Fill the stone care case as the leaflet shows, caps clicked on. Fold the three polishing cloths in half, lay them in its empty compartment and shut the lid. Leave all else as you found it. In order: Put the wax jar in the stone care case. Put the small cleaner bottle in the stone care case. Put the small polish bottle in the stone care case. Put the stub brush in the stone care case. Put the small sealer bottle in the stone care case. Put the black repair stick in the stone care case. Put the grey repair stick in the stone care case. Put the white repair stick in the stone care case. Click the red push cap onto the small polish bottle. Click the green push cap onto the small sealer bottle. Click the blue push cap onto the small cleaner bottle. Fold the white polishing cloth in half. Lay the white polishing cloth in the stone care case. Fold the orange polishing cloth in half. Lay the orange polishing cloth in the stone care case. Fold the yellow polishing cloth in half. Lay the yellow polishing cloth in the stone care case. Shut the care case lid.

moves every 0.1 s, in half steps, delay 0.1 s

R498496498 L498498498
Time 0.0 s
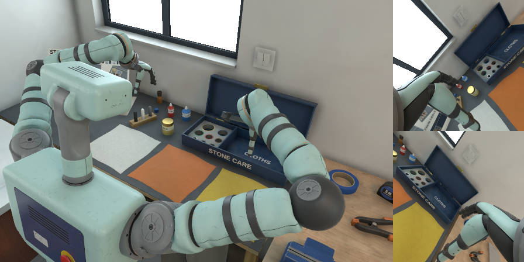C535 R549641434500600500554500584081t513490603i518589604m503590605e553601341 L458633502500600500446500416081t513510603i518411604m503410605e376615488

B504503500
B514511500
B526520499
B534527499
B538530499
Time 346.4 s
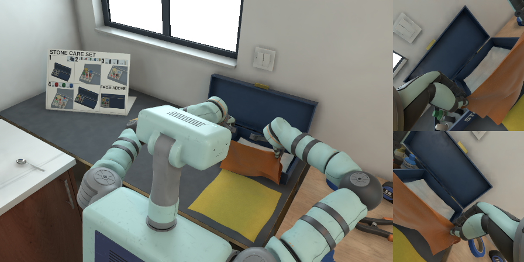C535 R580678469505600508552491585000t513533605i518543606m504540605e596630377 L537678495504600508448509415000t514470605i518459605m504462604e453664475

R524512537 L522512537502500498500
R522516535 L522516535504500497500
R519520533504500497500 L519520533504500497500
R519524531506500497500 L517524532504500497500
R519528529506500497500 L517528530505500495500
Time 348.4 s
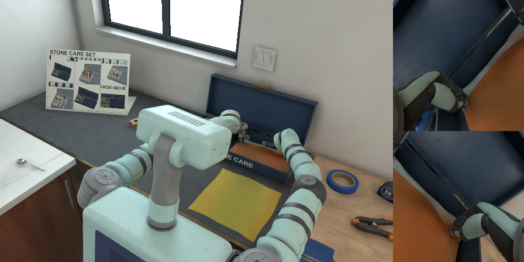C535 R599706501509599514552483584000t513533605i518542606m504540605e581657400 L556706527508599515448517416000t514470605i518459605m504462604e474673466

R499498496
hold
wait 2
R495496495 L495498497
hold
L495496495
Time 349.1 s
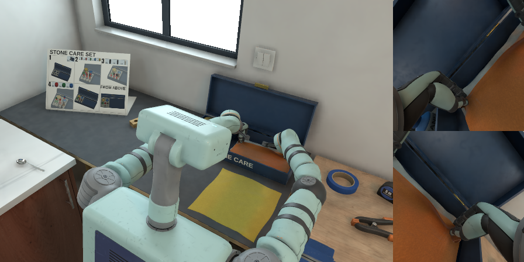C535 R599706501509599515552483584000t513533605i518542606m504540605e581657400 L556706527509599515448517416000t514470605i518459605m504462604e474673467

hold
hold
R497496496
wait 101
Li496527483
hold
hold
hold
hold
hold
hold
hold
hold
hold
hold
hold
hold
hold
hold
hold
hold
hold
hold
hold
hold
hold
hold
hold
hold
hold
hold
hold
hold
hold
hold
R492484489 L497484494
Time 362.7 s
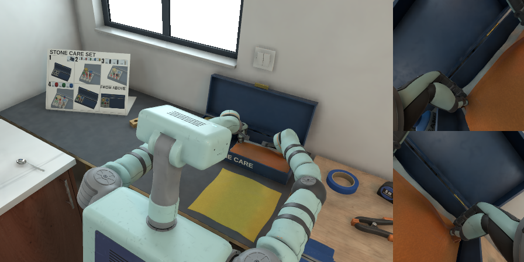C535 R599706501509599515552483584000t513533605i518542606m504540605e581657400 L556706527509599515448517416000t514470605i518459605m504462604e474673467

R489472481498500500500 L495470491
R489466479 L492464489498500500500
R487468480 L493466491
R487470480498498502500 L495466491498500502500
R489468481 L495466491
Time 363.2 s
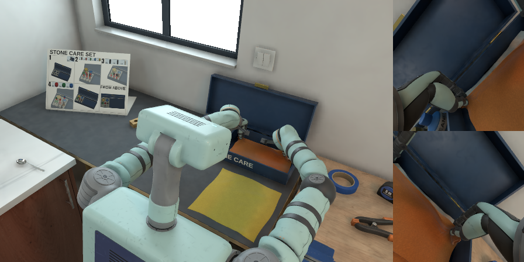C535 R596699497508599514551484584000t513533605i518542606m504540605e586651396 L555698525508599514448516416000t514470605i518459605m504462604e472670468

R489468481498500502500 L495466491498500500500
R489470481 L495466491496500501500
R489472481498500500500 L492466489
R489474481 L492468487
R489474483 L492470487
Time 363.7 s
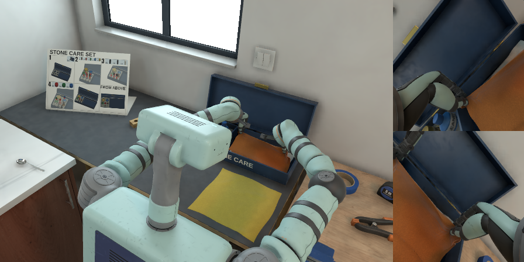C535 R594691492508599512552485584000t513533605i518542606m504540605e588645392 L554690523507599512448514416000t514470605i518459605m504462604e472667469

R489476483 L492470485
R491476483 L492470485
R491478483 L492472485
R490482485 L489480481
R490486485 L484492476
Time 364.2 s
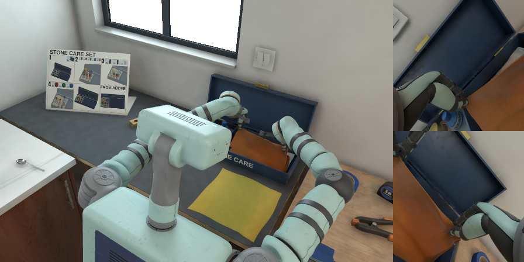C535 R591686488508599512552485584000t513533605i518542606m504540605e590640389 L552683519507599512448514416000t514470605i518459605m504462604e469665470

R492490485 L482498474
R492490485 L482496474e481504507
R492490485 L482498474
R492490485 L482496476
L489496483
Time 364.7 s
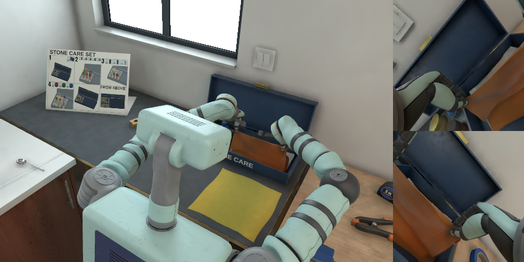C535 R589684485507599512551485584000t513533605i518542606m504540605e592638387 L547683513508599512448514416000t514470605i518459605m504462604e463668472

hold
hold
hold
hold
hold
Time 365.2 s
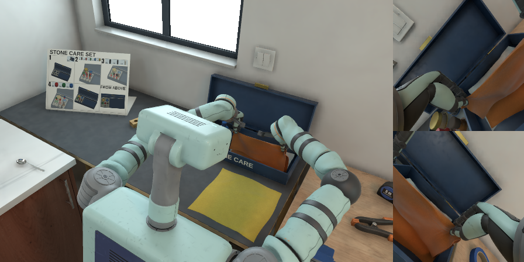C535 R589684485507599512551486585000t513533605i518542606m504540605e592638387 L547684513507599512448514416000t514470605i518459605m504462604e462668472

hold
hold
hold
hold
hold
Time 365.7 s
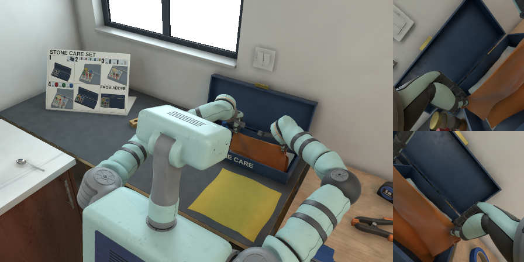C535 R589684485507599512551486585000t513533605i518542606m504540605e592638387 L547684513507599512448514416000t514470605i518459605m504462604e462668472

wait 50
Li496527483
hold
hold
hold
hold
hold
hold
hold
hold
hold
hold
hold
hold
hold
hold
hold
R494488487 L496488488
R490482477498502500500 L493482479
R490486477 L490488477
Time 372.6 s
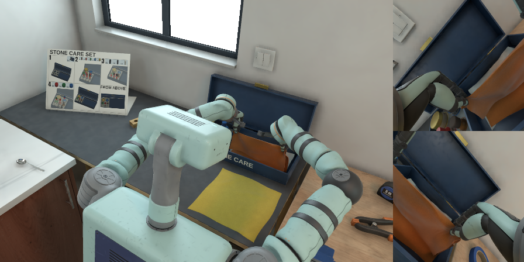C535 R588682483507599512552486584000t513533605i518542606m504540605e593636385 L547682511507599512448514416000t514470605i518459605m504462604e462667473

R491496481500500500500e507508495 L491496481
R492500485 L491498483
R494502487 L492500485
R495504491 L495504491
R497508494 L497508494
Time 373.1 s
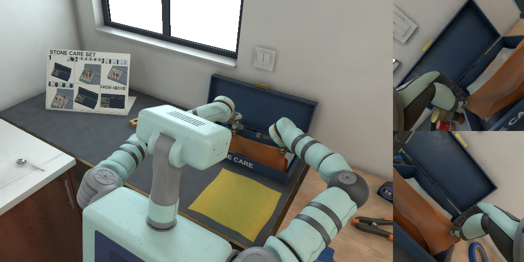C535 R586683479507599512552486584000t513533605i518542606m504540605e595636383 L545683507507599512448514416000t514470605i518459605m504462604e460669473

R498510498 L497512496
R500512500 L500514500
R503516504 L503516504
R505518507 L505518507
R505518509 L506518511
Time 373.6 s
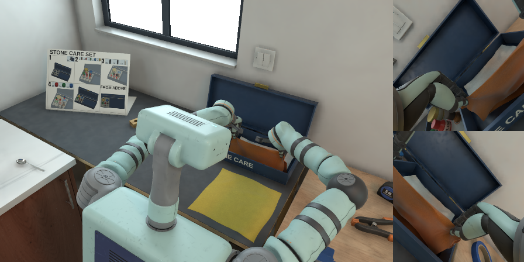C535 R587688480507599511552486584000t513533605i518542606m504540605e595639384 L546688508507599512448514416000t514470605i518459605m504462604e460671473

R505520509 L506520513
R508518513 L508520513
R508516515 L510518515
R511518517 L511518517
R513518516 L511518517
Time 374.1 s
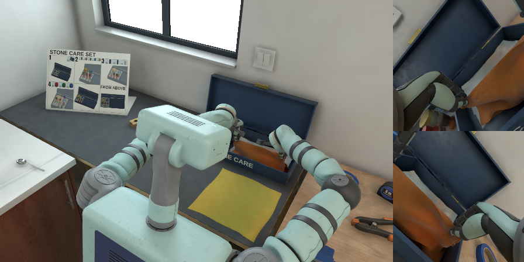C535 R590694485507599511552487584000t513533605i518542606m504540605e593644387 L548694513507599512448514416000t514470605i518459605m504462604e462673471

R511518517 L510518515
R511516517 L508516515
R508518515 L508518515
R508518513 L508518515
R508518513 L508518513
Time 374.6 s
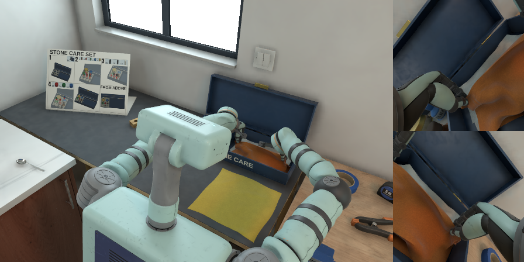C535 R593700490507599511552487584000t513533605i518542606m504540605e590649391 L552700518507599511448513416000t514470605i518459605m504462604e466674470

R510518513 L508518513
R508518515 L508518513
R508516513 L508516513
R503508506 L505508505
hold
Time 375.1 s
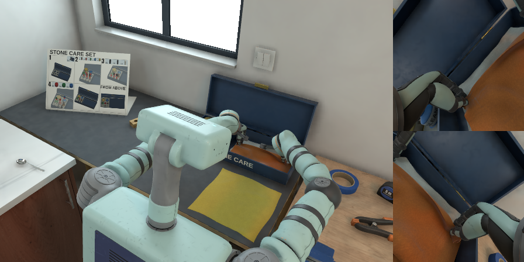C535 R596705494507599511552487584000t513533605i518542606m504540605e587653395 L554705522507599511448514416000t514470605i518459605m504462604e470675468

hold
hold
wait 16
Li496527483
R500496498 L498496498
R500494500 L501492504
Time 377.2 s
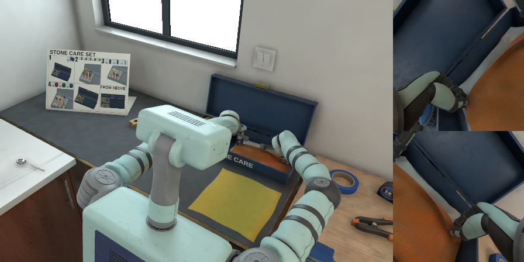C535 R596705494507599511552486584000t513533605i518542606m504540605e587653395 L554705522507599512448514416000t514470605i518459605m504462604e470675468

R502494502 L503490508
R502494502 L505488507
R502494502 L505490507
R503498504502500500500 L505500509
R502502502 L505508509502500500500
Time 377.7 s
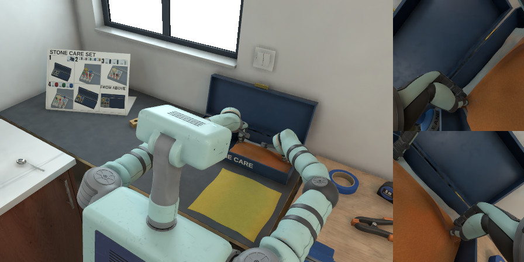C535 R597705495507599512552486584000t513533605i518542606m504540605e586654396 L556704525507599512448514416000t514470605i518459605m504462604e474672467

R500502500
hold
hold
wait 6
Rt504531482i498481489m500492494 Lt503468483i497520488m500507495
Rt501510494i499498497m500505498 Lt500486494i499501498m500494499
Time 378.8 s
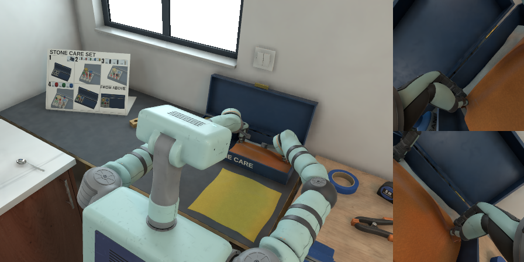C535 R597705496507599512552486584000t513533605i518542606m504540605e586654396 L557705526507599512448514416000t514470605i518459605m504462604e475672466

Rt500491499i500513500m499515500 Lt499504499i500488500m499484501
Rt499486500i500517500m497514500 Lt498509500i500483501m499486500
Rt499483501i500516500m498516501 Lt498512501i500485500m499484501
Rt499490501i500508500m499508500 Lt499508501i500492500m500492500
Rt500497500i500501500m500503500 Lt500503501i500499500m500497501
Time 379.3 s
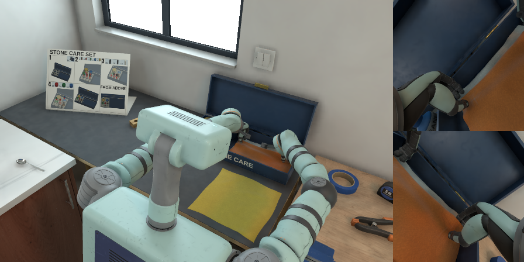C535 R597705496507599512552486584025t513521604i518559605m503558605e586654396 L557705526507599512448514416021t512477604i518443606m503444605e475672466

hold
R500496500t500501500 L498496498t500499500
R503496504 L500496500
R503494506 L500494500
R505490503 L498490498
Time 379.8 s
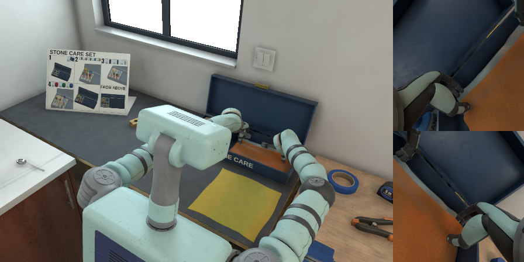C535 R598705497507599512552486584026t513520604i518559605m503559605e584655397 L557705526507599512448514416022t512478604i518443606m504443606e476671466

R502482502 L497484496
R498476500 L497476496
R497468496 L495466495
R497460492 L495460491
R495456491 L492456489
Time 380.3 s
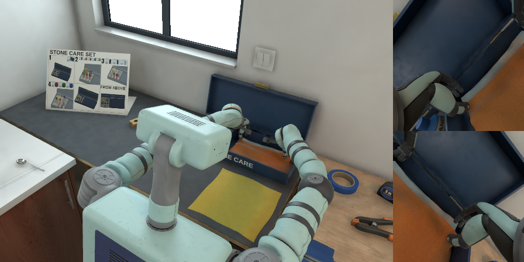C535 R598699498507599512552486584026t512520604i518559605m503559605e584651397 L557698526507599512448514416022t512478604i518443606m504443606e476669466

R495456491 L490458487
R495470493 L492470489
hold
hold
L499498496
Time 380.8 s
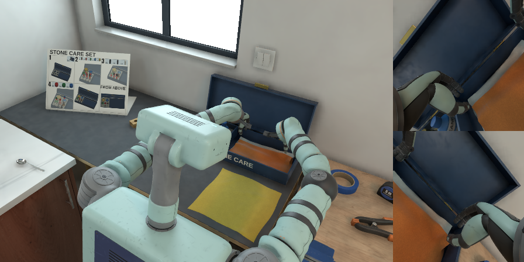C535 R597693497507599512552486584026t512520604i518559605m503559605e585648396 L556693525507599512448514416022t512478604i518443606m504443606e474667467

Rt500499500i500501500m500501500 Lt500501500i500499500m500499500
R494490487 L492490487t500502500
R488480476t500498500i500502500m500502500 L486480478
R480470465t500497500i500502500m500503500 L482470464t500504500i500496500m500496500e478496512
R477464455t500498500m500502500 L477464453498500500500t500501500i500499500m500499500
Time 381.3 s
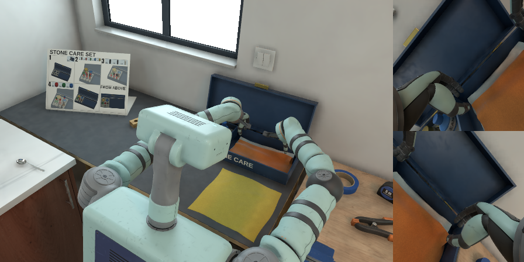C535 R595689493508599513552485584030t512518604i518561605m503560605e588644392 L554689521507599513448515416026t512480604i518441606m504442606e470667469

R474468449498500500500t500496500i500504500m500504500 L472468448t500506500i500494500m500494500
R473476445t500498500i500502500m500501500 L471478446t501501500i500500499m500499500
R473490443496500503500t500495500i500505500m500505500 L473490441496500501500t501506500i500495500m500494500
R474498439t500498500i500501500m500501500 L472498440496500503500t500501500i500500499m500500499
R474502437496500503500t500494500i500506500m500506500 L472502438496502503500t500506500i500494500m500494500
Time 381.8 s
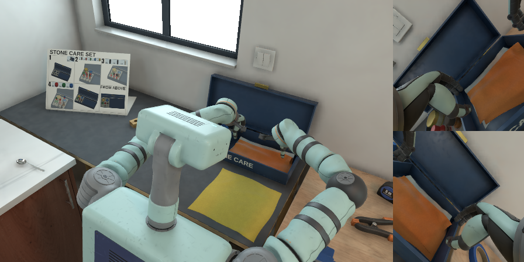C535 R588685478507599512552486584039t512514604i518565605m503565605e596637381 L546685505507599511448514416036t513485604i518437605m503436606e461670472

R472504438494502503500t501499500i500501500m500501500 L472504436496502503500t500501500i500499500m500499500
R472506440t501494500i500506500m500506500 L472504438496500503500t500506500i500494500m500494500
R472506440t500499500i500501500m500501500e518500471 L472506438496500503500t500501500i500499500m500499500
R472508440496500503500t500493500i500506500m500506500 L472506440496500503500t500506500i500494500m500494500
R473512441t500494500i500505500m500505500 L472510440494500503500t500507500i500493500m500493500
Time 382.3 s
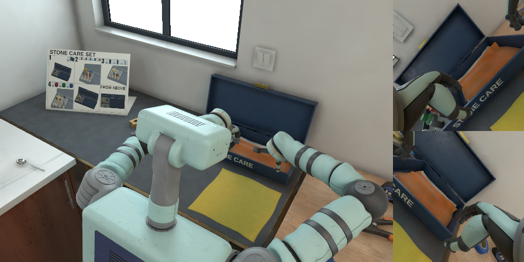C535 R581688461506599510553489584048t513509604i518570605m503570605e601634371 L539687489506599510447511416045t513489605i518432605m503432605e454673474

R471516444496500501500m500505500 L471516442
R471518444 L469518444
R469522446 L469522444
R469526446 L469526444
R470528448 L469528446
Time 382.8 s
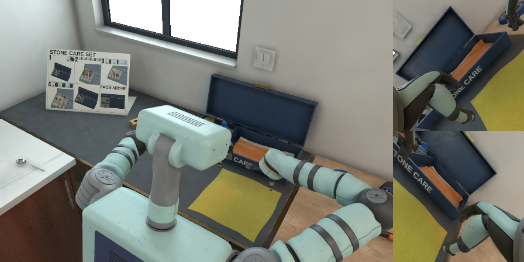C535 R573694446506599509553490584058t513504604i518574605m503574605e604634365 L531694473506599508447510416057t512496605i518426605m503425605e449675474

R472528448 L470530448
R472530450 L470532450
R473534456 L472532452
R481536467 L480536465
R489538481 L489538479
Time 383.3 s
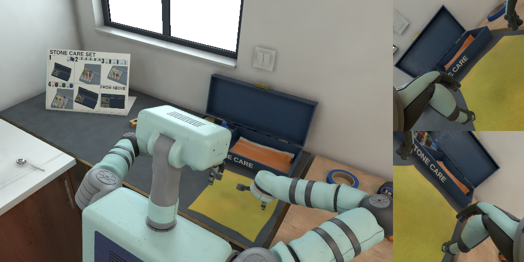C535 R566703434506599508553490584058t513504604i518574605m503574605e605637364 L524703461506600508447510416057t512496605i518426605m503425605e446678474

R495532491 L495532491
R495522497 L497522494
R497510496 L497510496
hold
hold
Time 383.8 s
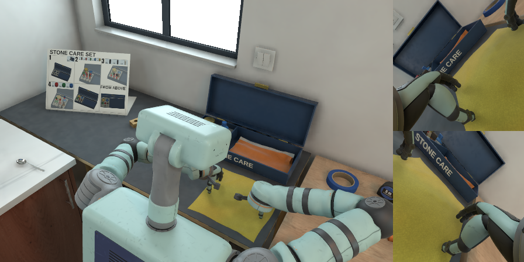C535 R566709433505600508553490584058t513504604i518574605m503574605e605640366 L523709460505600508447509416057t512496605i518426605m503425605e445682473

hold
R498498500
L500498498
hold
R500500498 L498500500
R500504500 L498504500
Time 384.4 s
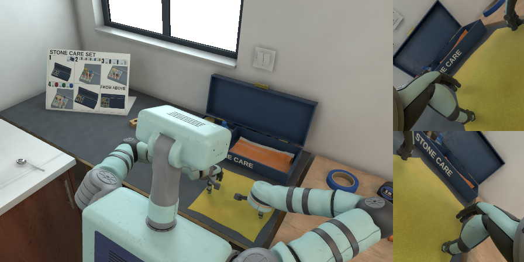C535 R566709433505600508553490584058t513504604i518574605m503574605e605640366 L523709460505600508447509416057t512496605i518426605m503425605e444683473

R500504500 L500504500502502500500
R500502500 L500502500
L500500500
R498500498
hold
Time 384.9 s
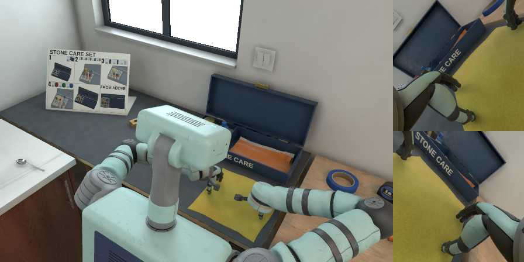C535 R566710433505600508553490584058t513504604i518574605m503574605e605641366 L523711460505600508446510416058t512496604i518426605m503425605e444684473

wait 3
L498500498
hold
hold
R500502498t501500501 L500500498
Rt500503500 Lt500498500i500501500m500501500
R500502500t501509500i500496500m500498500 L500500500t501491500i500506500m500503500
Rt500501500i499500500m500499500 Lt500498500i500501500m500501500
R500500500t501511500i499494500m500496500 Lt501489500i500506500m500503500
Rt500502500i500499500m500499500 Lt500497500i500501500
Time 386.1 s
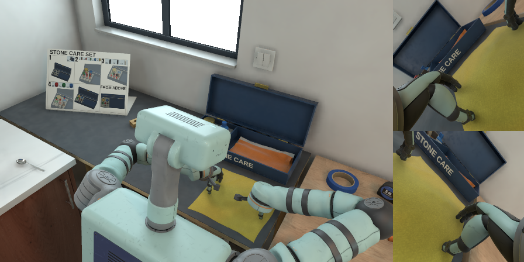C535 R566711433505600507553491584053t512506604i517571606m503572605e605641366 L523711460505600508446509416053t512494604i518430605m503428605e444684472

R500500502t501506500i500497500m500498500 L500500502t501491500i500506500m500503500
Rt501518498i500490499m500494499 Lt500499500i500499500m500501500
Rt500501500i500500499m500499500 Lt501494500i500503500m500502500
R500502502t501511499i500494499m500496499 Lt500499500i500499500
Rt500497500i500503500m500500501 Lt500496500i500502500
R500500500t500497500m500499500 L500500502t501485499i499508499m500504499
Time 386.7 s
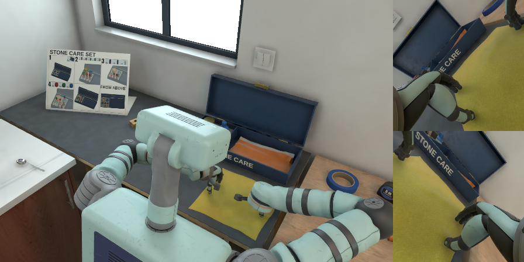C535 R566711434505600508553491584042t512513604i517565605m503568605e605641367 L524711460505600508446509416050t512494604i518433605m503431605e444684472

Lt502476497i499514498m500507499
Rt500500501i500499501 Lt500498500i500501500m500501500
R500502500t501506500i500496500m500498500 Lt500502501i500494501m500500501
Rt500501500i500499500m500500501
R500502498t501509500i500496500m500497500 L500500498t499507501i500496500
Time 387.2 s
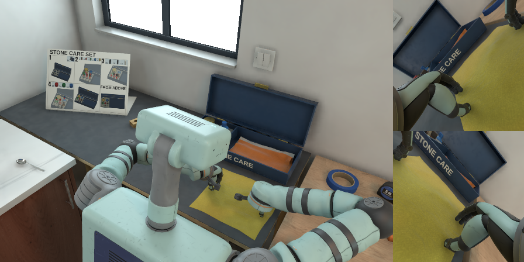C535 R566711434505600508553491584042t512511604i517565605m503567605e605641367 L524711461505600508446510416035t513483604i517436605m503434605e444684472

R502500500t500503500i500499500m500497500 Lt499505501i500501500m500502500
Rt501508499i500495499m500497499 Lt499505500
Rt500501500i500499500m500499500 Lt500501500i500504500m500504500
R500500502t500506500i500497500m500499500 L500502500t500496499m500502499
R500500502t501516497i500491498m500495499 Lt500500501i500501500m500502500
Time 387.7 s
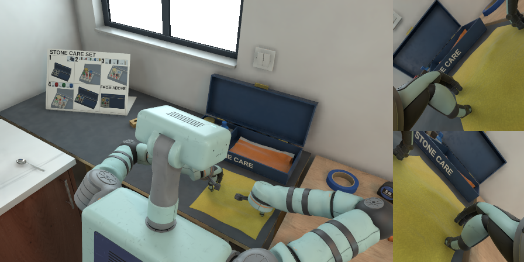C535 R566711434505600508553491584037t513514604i517562605m503564605e605641367 L524711461505600508446510416034t513484604i517437605m504437605e444684472

Rt500503500i500501500m500498500 Lt500499500i500501500
Rt501509499i500495500m500497500 Lt500501500
Rt500496501i500504501m500500501 Lt500494499i500505499m500502499
R500500500t500499500i500501500 L500500500t500499500i500501500m500502500
R500500502t500509498i500495499m500496499 L500500502t500496500i500502500m500502500
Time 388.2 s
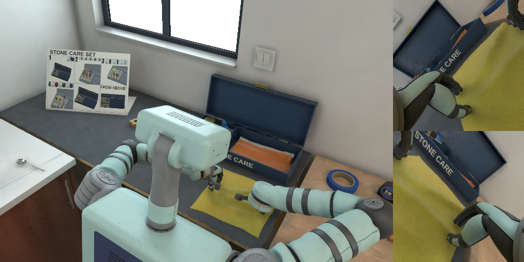C535 R567711434505600508553490584027t513521604i517559605m503561605e605641367 L524711461505600508446510416031t512483604i517441605m504439605e444684472

Rt500500501i500499501m500497500 Lt502482496i500510498m500506499
Rt500507499i500496499m500497499 Lt500496500i500502500m500503500
R500500500t500497501i500502500m500500501 Lt501489498i500506499m500504499
Rt500496501i500502500 Lt499506501i500496501m500499500
Rt500498501i500502501 L498500498t499503501i500498501m500499500
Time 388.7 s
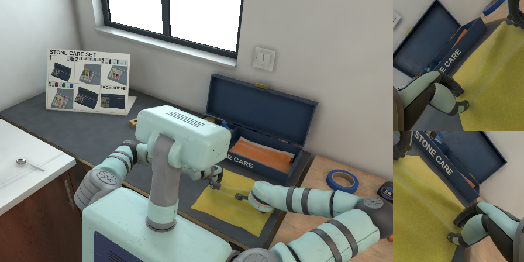C535 R567711435505600508553491584022t513523604i517557605m503559605e605641367 L524711462505600508446510416017t513474603i517446604m504443605e444684472

R500502500t501506499i500496500m500498499 Lt500499500i500501500m500501500
Rt500499500i501500500m500499499 L500500500t499503501i501500500m500499500
Rt501508498i500495499m500496499 L500502500t500496500i500504499m500502500
Rt500499500i500500501m500500501 Lt499501501i500501500m500503500
R502502502t500501500i500499500m500500501 Lt500495499i500504499m500502500
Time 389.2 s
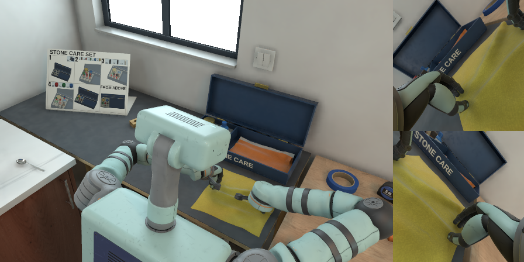C535 R567711434505600508553491584019t513524604i518554605m503556605e605642367 L524711461505600508446510416016t513474604i518446605m504444605e444684472

Rt501514497i500492498m500496499 L500500502t500502501i500499501m500500501
Rt500501501i500499500m500497500 Lt500498500i500501500m500501500
Rt501510498i500493499m500496499 L500502502t501489497i500506499m500504499
Rt500496501i500504501m500500501 Lt499501500i500499500m500501500
Rt500495501 L500500500t499502501i500498501
